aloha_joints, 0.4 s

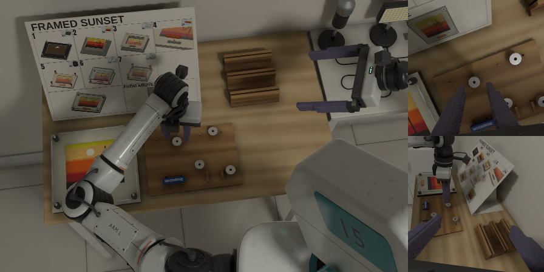R joints 81 43 -77 97 112 -47 146, 530 -3 1067, 19 82 -54, 97 -22 0, 128. L joints 46 50 -44 101 -114 104 35, 457 309 875, 0 0 -100, -3 -100 0, 39. Torso joints 376. Base. Camera -63 210 2131, 38 2 -92, 5 -100 0
[0.811, 0.877, -0.760, 1.764, -1.997, 1.812, 0.606, 0.31, 1.412, 0.753, -1.338, 1.696, 1.963, -0.817, 2.547, 1.00, 0.376, 0.000, 0.000, 0.000]

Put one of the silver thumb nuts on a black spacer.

[0.809, 0.881, -0.757, 1.763, -1.995, 1.809, 0.602, 0.31, 1.414, 0.748, -1.339, 1.694, 1.961, -0.817, 2.551, 1.00, 0.376, 0.002, 0.000, 0.004]
